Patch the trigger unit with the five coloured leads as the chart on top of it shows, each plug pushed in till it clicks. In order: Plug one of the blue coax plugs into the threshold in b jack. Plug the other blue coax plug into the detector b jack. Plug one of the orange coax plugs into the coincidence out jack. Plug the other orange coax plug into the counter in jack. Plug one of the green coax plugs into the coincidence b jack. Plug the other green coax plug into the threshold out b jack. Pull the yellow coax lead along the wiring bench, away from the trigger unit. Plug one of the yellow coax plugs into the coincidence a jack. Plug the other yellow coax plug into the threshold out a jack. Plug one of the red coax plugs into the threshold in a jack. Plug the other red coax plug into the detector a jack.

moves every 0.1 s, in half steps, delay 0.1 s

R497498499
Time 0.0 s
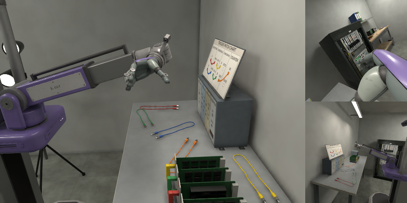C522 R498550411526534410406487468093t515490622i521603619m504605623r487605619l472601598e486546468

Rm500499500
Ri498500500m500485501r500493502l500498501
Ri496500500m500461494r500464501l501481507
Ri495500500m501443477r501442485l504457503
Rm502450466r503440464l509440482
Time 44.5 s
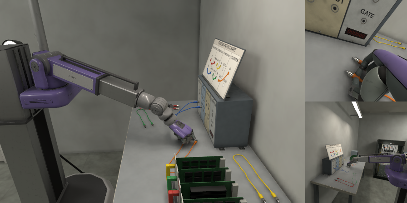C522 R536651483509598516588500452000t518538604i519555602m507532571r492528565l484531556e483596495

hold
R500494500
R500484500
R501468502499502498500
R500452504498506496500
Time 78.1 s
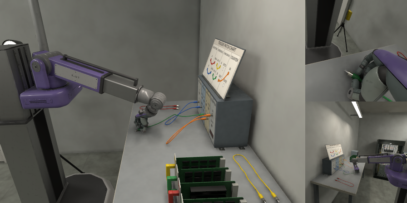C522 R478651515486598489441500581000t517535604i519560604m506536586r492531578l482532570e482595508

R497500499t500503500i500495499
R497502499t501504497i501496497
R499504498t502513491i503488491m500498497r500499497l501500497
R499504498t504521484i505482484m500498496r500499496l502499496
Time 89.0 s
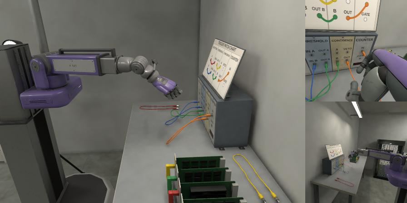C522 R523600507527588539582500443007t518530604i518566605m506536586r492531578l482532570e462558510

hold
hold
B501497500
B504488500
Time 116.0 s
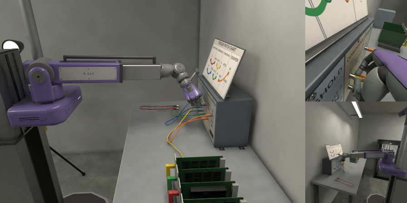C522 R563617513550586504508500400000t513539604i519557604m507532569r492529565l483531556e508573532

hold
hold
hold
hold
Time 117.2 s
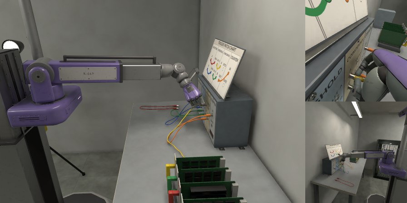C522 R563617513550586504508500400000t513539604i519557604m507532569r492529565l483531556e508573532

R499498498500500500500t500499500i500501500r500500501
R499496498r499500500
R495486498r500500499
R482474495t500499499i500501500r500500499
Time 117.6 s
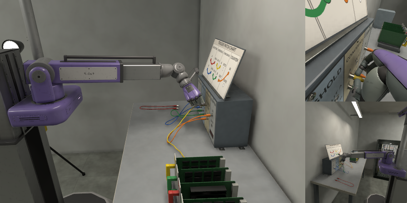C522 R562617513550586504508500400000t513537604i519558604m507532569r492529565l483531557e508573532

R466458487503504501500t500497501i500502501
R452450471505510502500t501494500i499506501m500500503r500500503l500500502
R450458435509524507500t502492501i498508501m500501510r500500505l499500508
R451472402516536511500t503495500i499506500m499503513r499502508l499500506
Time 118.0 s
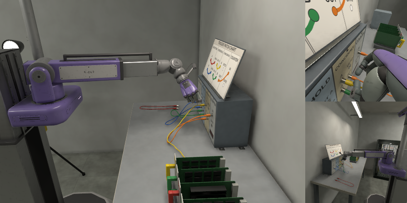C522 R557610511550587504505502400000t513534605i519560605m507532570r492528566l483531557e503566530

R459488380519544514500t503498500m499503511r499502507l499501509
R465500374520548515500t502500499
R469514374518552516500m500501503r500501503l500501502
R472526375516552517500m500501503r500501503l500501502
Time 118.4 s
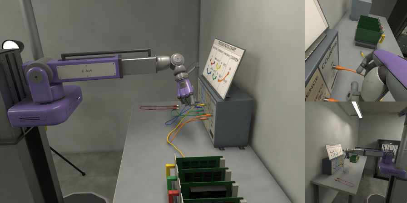C522 R548607489543590502476513404006t517529604i518567605m506535583r492530575l482531567e505559513

R475536378514550518500m500501503l500501502
R478544379512550519500m500501502l500500504
R478552385511548519500
R480556389510548522500
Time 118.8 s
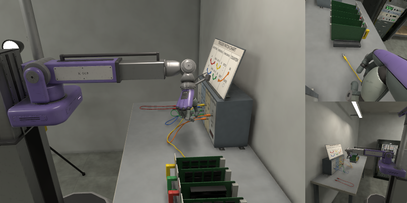C522 R543614463532595498442518421007t517529604i518567605m506536586r492531578l482532569e515562490

R480564393508548523500
R484568398503546523500
R488574418499540522500
R495572439496532521500
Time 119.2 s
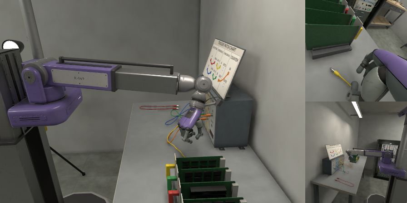C522 R539628441516599496417511446007t517529604i518567605m506536587r492531578l482532571e527573467

R498562466496520515500
R500546485
R499524498
R498508501500500500500
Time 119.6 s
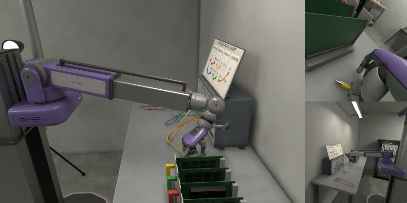C522 R538641432504600492409500460007t517529604i518567605m506536587r492531578l482532571e536587457

hold
hold
hold
hold
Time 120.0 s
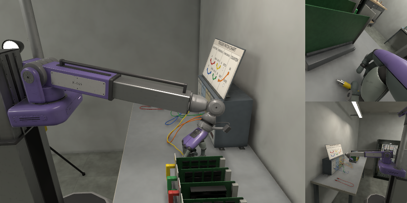C522 R538642433504600492408500460007t517529604i518567605m506536587r492531578l482532571e536588457

R502502499499496494500
R505510502498492486500
R508518503498490479500
R508524503498490479500
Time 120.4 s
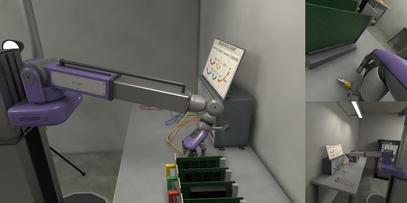C522 R539643433508599492410504457007t517529604i518567605m506536587r492531578l482532571e534588458

R505526502499494483500
R503524501500496491500
R500520500
R497514499
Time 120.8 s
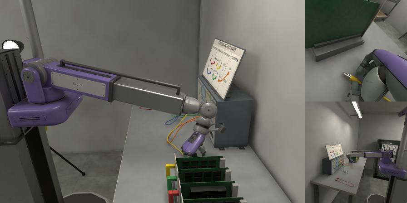C522 R541649433520598492413514453007t517529604i518567605m506536587r492531578l482532571e529592460

R497506499
hold
hold
Rt500501500i500499500
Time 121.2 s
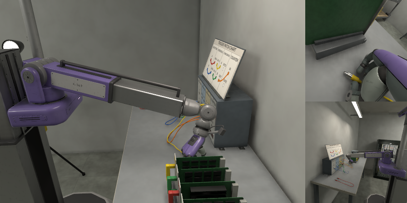C522 R541651433520598492413514452006t517529604i518566605m506536587r492531578l482532571e529593460

Rt500504500i500496500
R498498501499500498500t500505500
Ri500496499
Rt500498500i501495499
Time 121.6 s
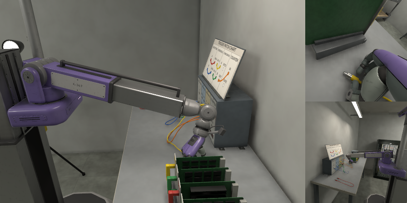C522 R541651433520598492413514452002t517532604i518563605m506536587r492531578l482532571e529593460

Ri501495499
Ri500496499
Ri500496499
Ri500496499
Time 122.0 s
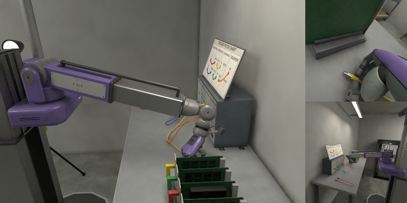C522 R541651433521597491413514452001t517531604i519558604m506536587r492531578l482532571e529593460

Ri500496499
Rt501506498i501496498m500500499r500500498l501500499
Rt500501500i500499500m500501500r500500499l500501500
Rt500501500i500499500
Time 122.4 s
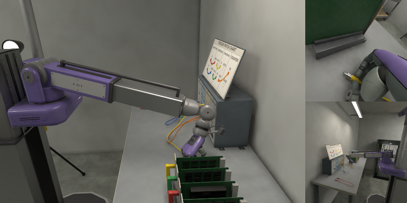C522 R541651433521597491413514452000t517532604i520553602m506536586r492531578l482532570e529593460

R499502498t501510496i502491494m500499498r500499498l501500499
R499504498t502514493i503488491m500498496r500499496l501499496
R497506499i503488491m500498496
Rt501514490i503486490m500498496r500499496l501499496
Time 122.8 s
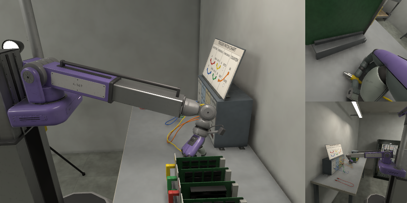C522 R541651433521597491413514452000t518534605i520553602m506535584r492531576l482532568e529593460

R499506498t500515489m500498496r500499496l501500496
Rm500499496r500499496
Rt500515488i504485489m500499496r500499496l501500497
hold
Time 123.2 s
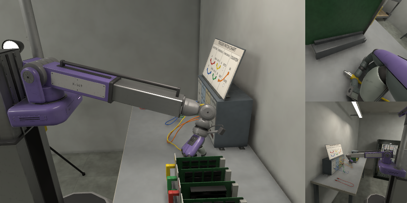C522 R541651433521597491413514452000t519535606i520553602m506533579r492530571l483531563e529593460

Rt500516486i504484487m500500497r500500496
hold
Rt500517485i504483486m500500497r500500497l501500499
hold
Rt500518484i504482485r500500497
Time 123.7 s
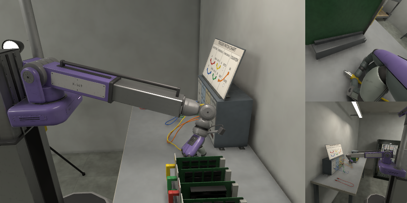C522 R541651433521597491413514452000t519535606i520553603m507533575r492529568l483531560e529593460

hold
Rt500519483i504481484m500500499l501500500
R499498498
R499492498t500520482m500500498r499500497l501500500
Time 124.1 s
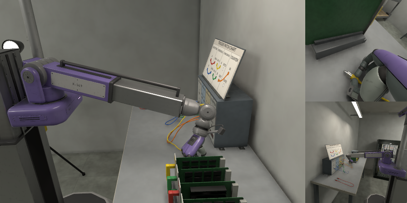C522 R541651433521597491413514452000t519536606i520553603m507533574r492529566l483531559e529593460

R497480499t500521481i505480482l500500499
R496462502
R492442512501494497500t500521479i505479480m500500499
R487428530499486494500
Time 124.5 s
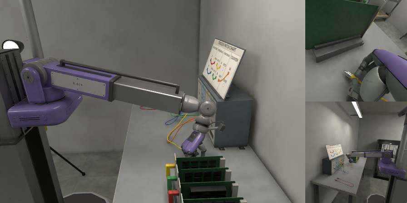C522 R541645433521597491413514452000t519536606i520554603m507533572r492529565l482531558e529590460

R481416552497476488500t501522478i506478479m500500499r500500498l501500500
R480414574496470486500
R481414591494464485500
R484418599490462487500
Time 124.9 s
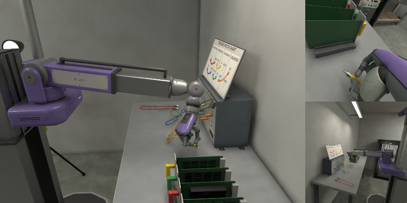C522 R538629446530595494425520437000t519536606i520554603m507533571r492529564l483531557e519576471

R486426604488462488500
R490436607488462488500
R493446614486460489500
R497456617483458492500
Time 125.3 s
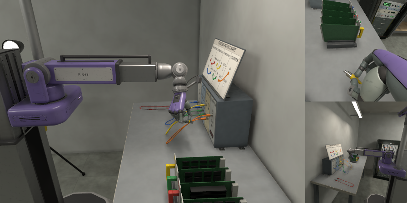C522 R536614468540592496447519417000t519536606i520554603m507533571r492529564l483531557e504564493

R503464621483458492500
R510472622482458493500
R514482623482460493500t500523477m500500499l501500500
R519494623480460494500
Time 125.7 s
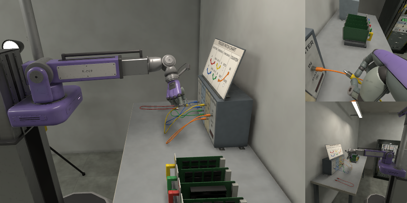C522 R537607493545589496475509404000t519536606i520554603m507533571r492529564l483531557e494561516

R527506621481460495500
R538524612481464497500i505479481
R547542597485470496500
R553556566489478496500
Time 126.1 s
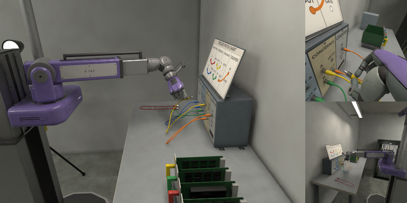C522 R543610518549587496501495400000t519536606i520554603m507533570r492529564l483531557e491566537

R551558537495486498500i505478480
R544546511
R532526499
R515510495
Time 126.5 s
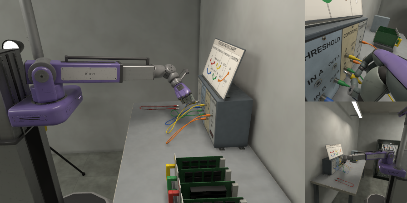C522 R553620526550586497510491401000t519536606i520554603m507533570r492529564l483531557e498577545

hold
R498498496
hold
hold
hold
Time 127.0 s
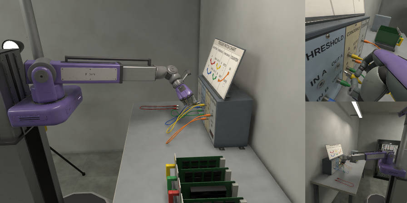C522 R555621525550586497509491401000t519536606i520554603m507533570r492529564l483531557e500578545

hold
R498496496
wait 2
Rt500523476i505478481
hold
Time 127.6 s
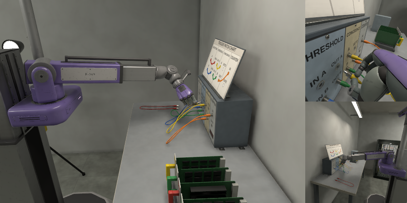C522 R555621525550586497509491401000t519536606i520554603m507533570r492529564l483531557e500578545

hold
R504494498
R513490499
R515490500
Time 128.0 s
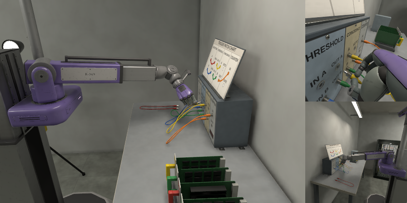C522 R555621525550586497510491401000t519536606i520554604m507533570r492529564l483531557e501578545

R513494499
R512498497
R512498497
R508498499
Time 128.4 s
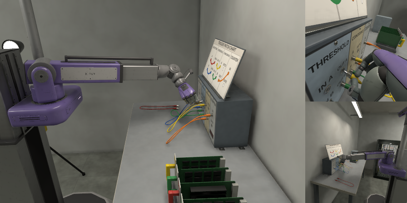C522 R558620525550586497509491401000t519536606i520554604m507533570r492529564l483531557e504577545

hold
hold
R502494499
R502490499
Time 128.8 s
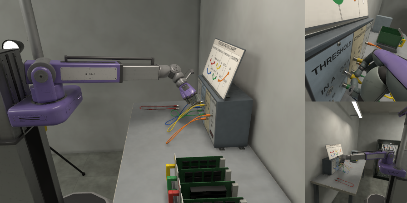C522 R559620525550586497509491401000t519536606i520554604m507533570r492529564l483531557e505577545

R502486499
R504486500
R509488500
R511490500t502521478i505477478
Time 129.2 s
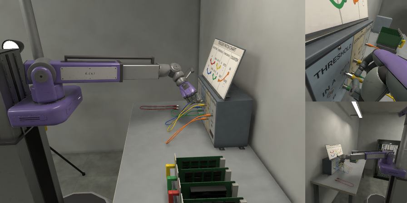C522 R559618525550586497509491401000t516537605i519555605m507533570r492529564l483531557e505576545

R513494499
R515496500
R516498502
R518498501t506520481
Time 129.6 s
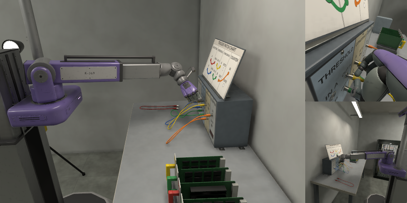C522 R561617525550586497509491401000t513538604i519556605m507533570r492529564l483531557e507575545

R518500501
Rt508520484i506475474
R513502501
R513502499
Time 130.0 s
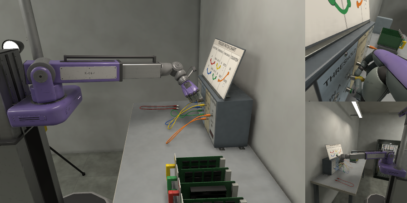C522 R562617526550586497509491401000t512538604i519556606m507533570r492529564l483531557e508575546

hold
hold
R506500498t509520486i506477478
R499498498t504509494i502488491
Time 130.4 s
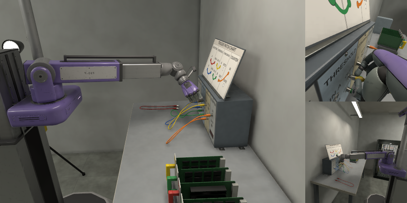C522 R562616526550586497509491401000t512538604i519556606m507533570r492529564l483531557e508575546

Rt500500499i500501500r500501500l500501500
R498500496t498500499r500500501l500500501
R487502499t498499499r500499500l500499500
R474506500t499499500i499501501r500499500l500499500
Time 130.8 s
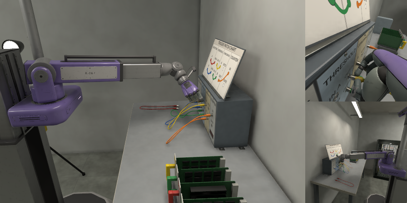C522 R562617526550586497509491401000t512538604i520557605m507533570r492529564l482531557e507575546

R470508502t500498500i500502501r500500499
R474506500t501494500i499507501m500500503r500501502l501500502
Rt503495500i499508500m500501508r500500503l501501506
R495500498t504497500i499506499m500502509r499501508l500501510
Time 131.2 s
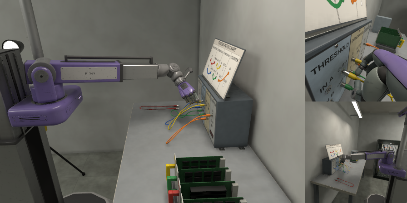C522 R557618526550586497510491401000t512535604i519560607m507533571r492529565l482530557e503576546

Rt504500500i500500498m500503509r499501506l500501508
Rt503501500m500502508l500501504
Rr500501503l500501502
Rt501503500i500497499m499501504r500501505l500502505
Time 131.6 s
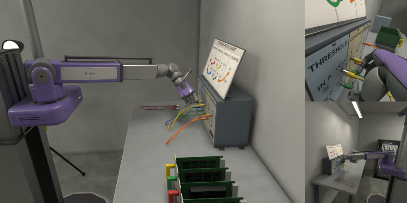C522 R557618526550586497509491401003t516532604i518564605m507535582r492530573l482531566e502576546

Rt500504500i500495499
Rt500503500
Rt500502500i500496499m500500501
Rt501502500i501496499
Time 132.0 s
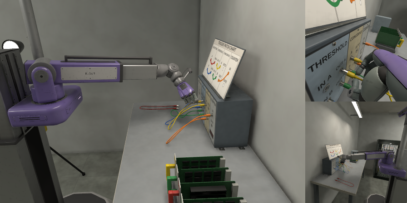C522 R557618526550586497509491401000t517535604i519560604m506536586r492531578l482532570e502576546

Ri501496499
Rt500503500i501496499
Rt500503500i500501500
Rt500501500i499500500
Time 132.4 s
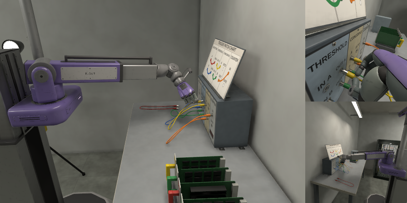C522 R557618526550586497509491401000t518538604i520556603m506536587r492531578l482533570e502576546

Rt501508494i502491494m500499498r500500498l501499499
Rt502516487i504483487m500498496r500499496l501499496
Rt504523481i504478481m500498496r500499496l502499496
Rt503519486i502484487m500498496r500499496l502499496
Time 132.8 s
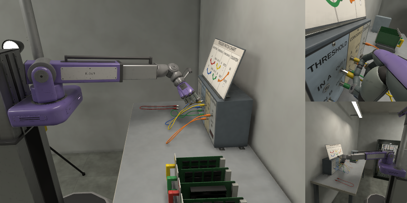C522 R557618526550586497509491401000t518542601i522551600m506535585r492531577l482532569e502576546

Rt504519487i503484487m501498496r500499496l502500496
Rt505520485i504483485m501499496r500499496l501499496
Rt505521483i504482483m500499496r500499496l501499496
Rm500499496r500499496l500499496
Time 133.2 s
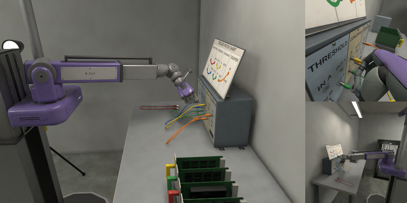C522 R557618526550586497509491401000t516543602i520551601m507533580r492529572l484531563e502576546

Rm500499496r500499496
Rt504518486i504484485m500499496r500499496l500500497
Rt504514490i504487489m500499496r500500496l501500496
Rt503509493i503492492m500499496r500500496
